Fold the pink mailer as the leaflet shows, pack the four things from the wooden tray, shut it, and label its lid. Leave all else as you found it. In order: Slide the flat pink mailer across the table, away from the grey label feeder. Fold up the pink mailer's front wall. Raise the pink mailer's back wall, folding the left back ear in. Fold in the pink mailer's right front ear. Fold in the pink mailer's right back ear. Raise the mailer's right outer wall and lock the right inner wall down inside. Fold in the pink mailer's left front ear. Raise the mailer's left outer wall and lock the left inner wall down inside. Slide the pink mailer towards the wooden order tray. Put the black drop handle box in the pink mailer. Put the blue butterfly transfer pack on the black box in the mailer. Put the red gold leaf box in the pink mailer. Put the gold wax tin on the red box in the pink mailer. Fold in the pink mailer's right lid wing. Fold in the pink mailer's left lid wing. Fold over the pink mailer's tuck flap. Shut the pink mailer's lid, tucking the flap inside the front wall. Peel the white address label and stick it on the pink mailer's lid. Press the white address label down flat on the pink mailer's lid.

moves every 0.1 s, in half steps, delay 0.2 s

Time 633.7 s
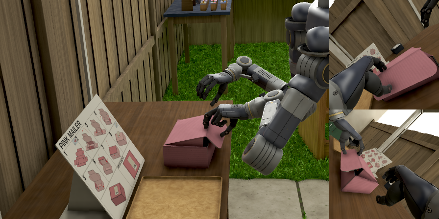C520 R533666717444575465446435446056t515511625i521582626m504582625r487583622l472584609e624679708 L533673656447584511583554483049t516485624i524421626m506421625r490459566l479461559e559659572

R487486522498530494500 L504512499494500468500e504508509
R484490524496530495500 L504514499494500468500m499502500
R481490523495530493500 L502516499493500471500
R480490521497530493500 L502518499496500480500m499503500
R480490521498530494500 L504520499497500488500
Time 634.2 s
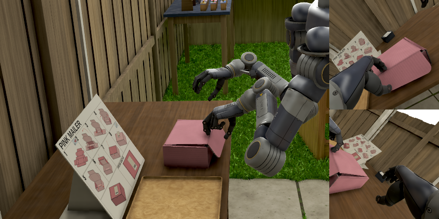C520 R529662724441578479430437467056t515511625i521582626m504582625r487583622l472584609e624679703 L535677656475597505595525480049t515485625i524422626m507420625r490459566l479461559e561662575

R480490521498530494500 L504520499
R480492521498528494500
R482492520498524494500 Lm500505501
R487492516499520496500 Lm500505501
R494496507499512498500 Li500502500m500506501
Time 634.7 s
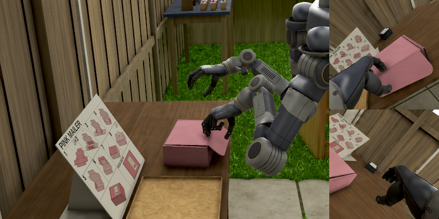C520 R524660731442581493420442489056t515511625i521582626m504582625r487583622l472584609e624679703 L535677656480598505596520480049t515485625i524421625m506420625r490459566l479461559e562663576

R498498501 L504520499
Lm499506501
hold
Lm499507501
hold
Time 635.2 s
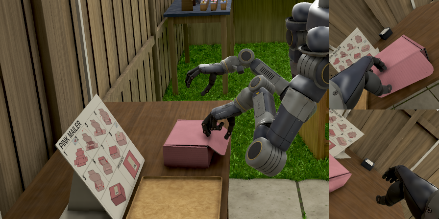C520 R523659733443582497418443496056t515511625i521582626m504582625r487583622l472584609e624679705 L535677656480598505596521480049t515485625i524421625m506420625r490459566l479461559e562663576

hold
hold
hold
L503516497
L503496497m500508502
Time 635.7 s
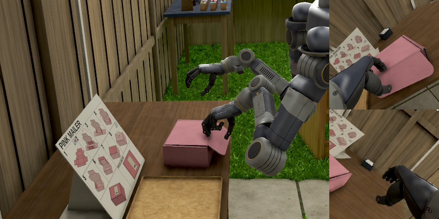C520 R523659733443582497418443496056t515511625i521582626m504582625r487583622l472584609e624679705 L535677656480598505596521480049t515485625i523422625m506420625r490459566l479461559e562663576

L505472496497502493500t500503500i501499501m500505502
L499456486500512496500i500497500e485484489
L492456475501522497500m500498500e492476458
L482468464500528500500m500497500
L471480458500528500500m500495499
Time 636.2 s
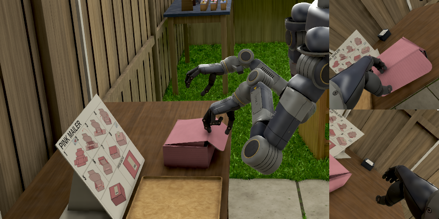C520 R522660733443582497418443495056t515511625i521582626m504582625r487583622l472584609e624679705 L535671654483598505595517473049t515487625i524420626m506426627r490459566l479461559e559661576

L467488455500528500500m500495499
L466488457500528500500m500496499
L466488457500528500500m500497499
L466490457500528500500
L468490457500530500500e528462440
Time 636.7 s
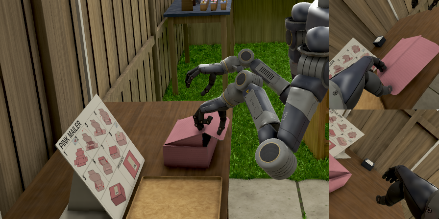C520 R522659732443582497418443495056t515511625i521582626m504582625r487583622l472584609e624679705 L527666643485599509584517449053t515487625i524419625m506420625r490459566l479461559e565655556

L468488457500528500500m500501500e524458446
L473490463502522499500
L479492474502518499500
L490496485500510500500
hold
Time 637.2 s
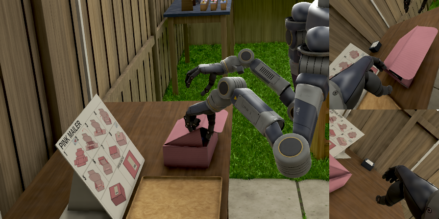C520 R522659732443582497418443495056t515511625i521582626m504582625r487583622l472584609e624679705 L518663632488598513570517430053t515487625i524419625m506419625r490459566l479461559e572645542

L503500501
hold
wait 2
R503500501 L503500503
hold
L503500503i501499500
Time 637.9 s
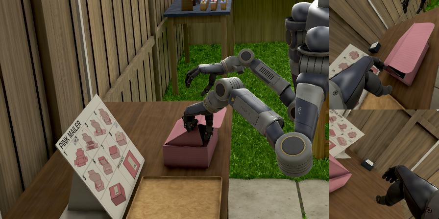C520 R522659732443582497418443495056t515511625i521582626m504582625r487583622l472584609e624679705 L517663631488598513568517428053t515488625i523420625m506420625r490459566l479461559e573644540

R503500501
hold
hold
R509504496498486501500t500503500i500499500m500499500r500497500l500498500 L505472490501492502500t500508500i500489500m500491500
R515508494499472503500t501511499i500495500m500497500 L508446477501482504500t500517500i500481500m500483501
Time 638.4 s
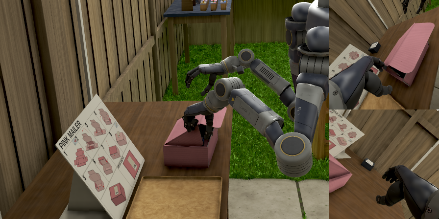C520 R523660733443582497418443495056t515511625i521582626m504582625r487583622l472584609e624679704 L517663631488598513568517428053t515488625i524420625m506420625r490459566l479461559e573644540

R515508494499466503500t500504500i500498500m500499500e503498535 L512434482501478504500t500523498i500475498m500476500
R514508492499466503500t501511498i500493499m500496499e504496543 L518436497501478504500i500484498
R514510492499466503500t500496500i500501500m500499500 L524444512501478504500i500493499
R513510490498466501500i500501500 L527454526501478504500e440466522
R513508490498468501500 L527472541501478504500e425468540
